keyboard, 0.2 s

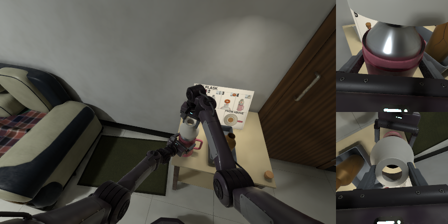R 120 602 458, 0 100 0, -85 0 52, 62. L 115 765 457, 68 31 66, 70 0 -72, 105. Base. Camera 904, 0 74 67, 100 0 0

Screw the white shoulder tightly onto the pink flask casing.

R> f22 q12 x10 L> x11
